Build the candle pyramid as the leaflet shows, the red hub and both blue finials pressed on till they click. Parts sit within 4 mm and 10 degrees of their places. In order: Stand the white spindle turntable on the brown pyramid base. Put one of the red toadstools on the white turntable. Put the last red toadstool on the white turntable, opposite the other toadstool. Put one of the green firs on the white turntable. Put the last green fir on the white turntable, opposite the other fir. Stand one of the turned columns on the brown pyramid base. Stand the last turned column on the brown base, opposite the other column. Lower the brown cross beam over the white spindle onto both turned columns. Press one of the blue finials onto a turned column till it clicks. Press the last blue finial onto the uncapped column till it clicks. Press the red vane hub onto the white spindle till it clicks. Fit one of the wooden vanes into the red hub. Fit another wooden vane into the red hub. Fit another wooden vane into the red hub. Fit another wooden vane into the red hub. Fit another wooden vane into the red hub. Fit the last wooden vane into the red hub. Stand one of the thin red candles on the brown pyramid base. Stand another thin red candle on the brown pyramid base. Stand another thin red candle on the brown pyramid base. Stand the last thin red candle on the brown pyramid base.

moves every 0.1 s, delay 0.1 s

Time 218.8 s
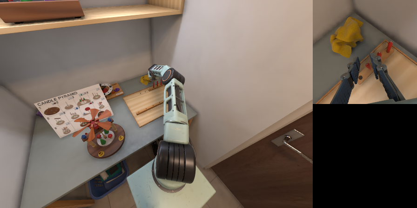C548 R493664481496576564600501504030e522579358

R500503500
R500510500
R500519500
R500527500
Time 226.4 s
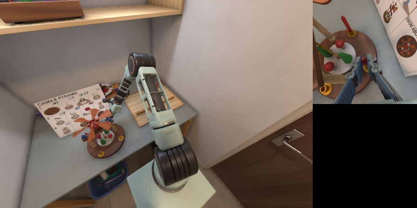C548 R406674358447577465446501584013e486554345

R500500500
hold
hold
hold
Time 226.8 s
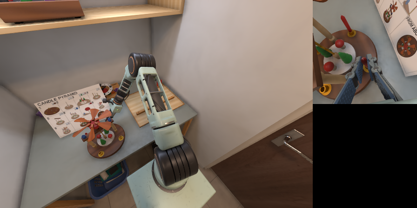C548 R406674358447577465446501584013e486553345

hold
hold
R500500500500500500511
hold
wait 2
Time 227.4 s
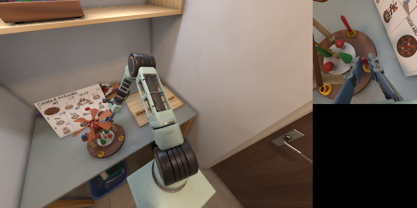C548 R406674358447577465446501584024e486553345

hold
R503496502
R507490505
R513483508500501500500
R517477511500502500500
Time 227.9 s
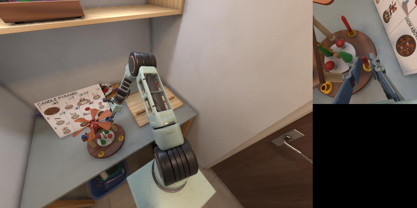C548 R408672360447577465446501584024e488550345

R518474520500506500500
R516475533500512500500
R514480543499517501500
R512487549499519501500
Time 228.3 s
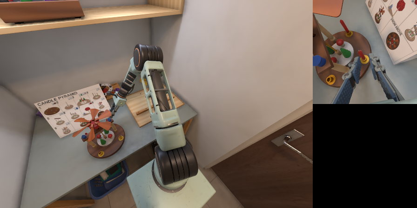C548 R415662368443577471455501589024e494544343

R512493552500519501500
R512495551500519501500
R514495551500519501500
R514495551501519501500e504504503
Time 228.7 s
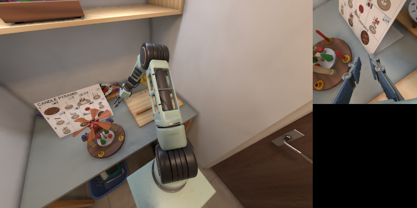C548 R420658390436576487482501598024e499545345

R514496551501519501500
R514496550500519501500
R516496551500519501500
R516496550501519501500
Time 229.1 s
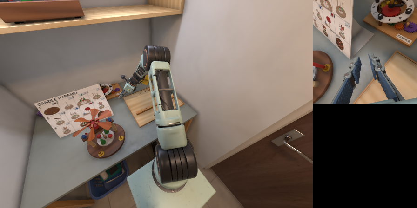C548 R426656412434575505510501600024e501547347

R518496549501520500500
R521496548501519501500
R524496546501519501500
R528497546501520501500
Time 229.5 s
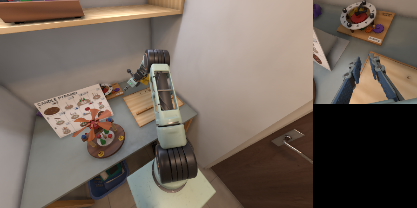C548 R435654436438574526540501592024e501552349

R529496543501519501500
R532497540501519500500
R536498538501519500500
R538497536501519500506
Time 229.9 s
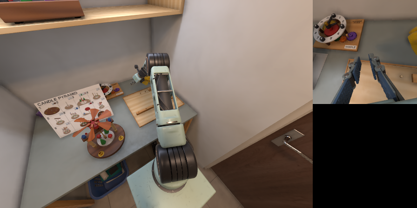C548 R448653454448574543564501577024e501556351

R542498533501519500500e499506503
R542499530502519501500e499505502
R544499527502519501500
R547500525501519500500
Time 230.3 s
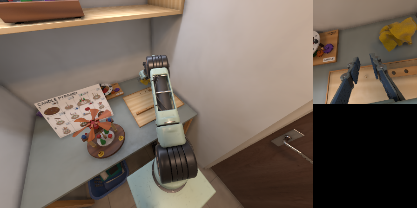C548 R464652467459573555581501558030e501558352

R548500524501519500500
R548503524501519500500
R546506523501519500500
R546511523501519500500
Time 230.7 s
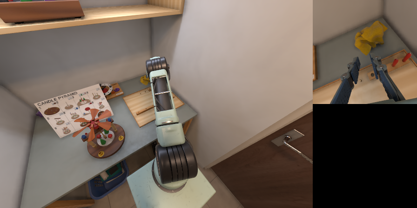C548 R487653479478572566595501530030e501565354

R538516520501517500500
R532523515501515499500
R518523509501510499500
R507519504501505500500
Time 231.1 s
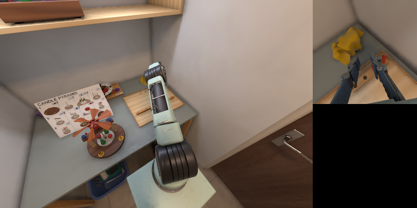C548 R503660486494571570600501507030e499578356

R502511501
hold
hold
hold
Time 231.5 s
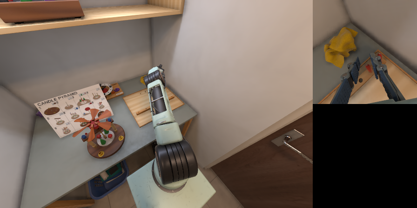C548 R504664487496571570600501505030e499580357

R499509500
R499519500499500499500
R500528500
R499529500500500500494
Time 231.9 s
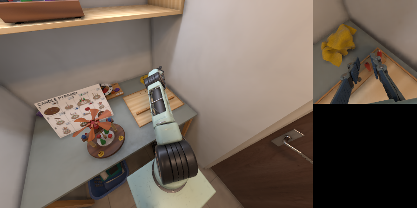C548 R503671487496572570600500505030e499587357

R500523499
R500514500
R500505501
hold
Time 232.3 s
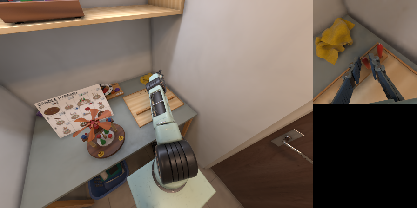C548 R503678487496571570600501505024e500592358

hold
R500499500500500500485
hold
R500500500
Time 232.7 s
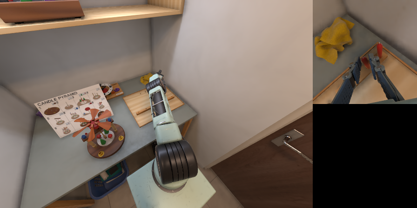C548 R503678487496571570600501505015e500593358

hold
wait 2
R500500500500500500496
R500500500500500500504
hold
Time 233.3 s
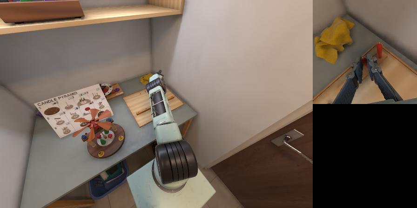C548 R503678487496571570600501505013e500593358

hold
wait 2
R500493500
R500485500
R499475498500501500500
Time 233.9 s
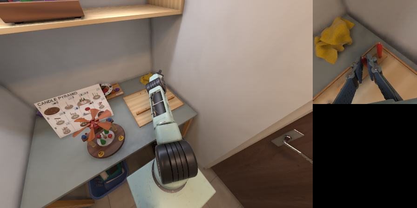C548 R503676487496571570600501505013e500590358

R497469496500502500500
R492461488500503500500e478457491
R487458478499505500500e470448484
R482459469499506500500e467445478
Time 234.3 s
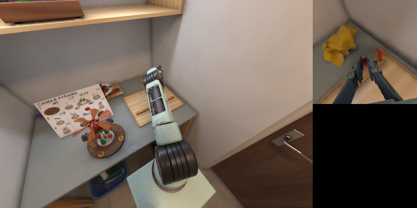C548 R501662483498571571600501502013e492572354

R478465463499506499500e465449472
R476470459500506499500e463455468
R475473458500506500500e460463464
R474476456499506500500e458471462
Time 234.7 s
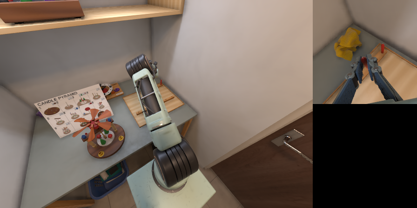C548 R493649470504571571600501494013e482555345

R473479455499506499500
R473482456499506499500
R473483456500506500500
R473483455500506500500
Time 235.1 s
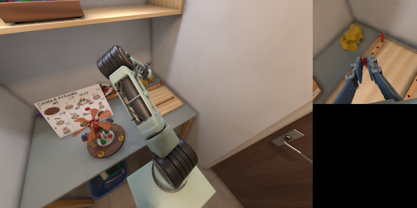C548 R480638448510571570599501485013e462542322

R473484455500506499500
R471485455499506499500
R470485454500506499500
R471484454500507499500
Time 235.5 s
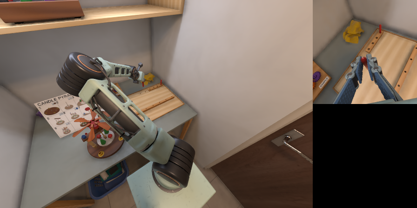C548 R470632431515571569598501478013e449542305

R472484455500507500500e468522442
R471484455500506500500e474522443
R471484455500506499500
R471484455500506499500
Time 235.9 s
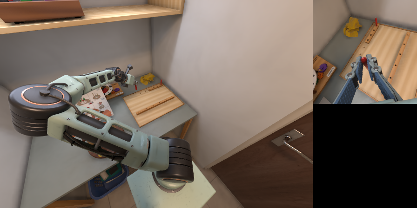C548 R456624409521571567595501469013e435551274

R471484455500506499500
R471484454500506500500
R471484454500506500500
R471485455500506499500e499520460
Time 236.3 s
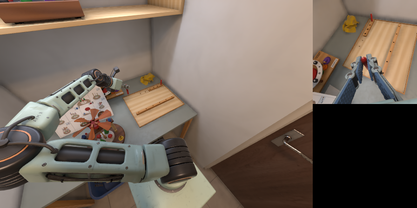C548 R445618391526571565592501462013e433556258

R471485455500506499500e501520464
R471486454500505499500e503517467
R471487453499505500500e505514470
R471489452500506500500
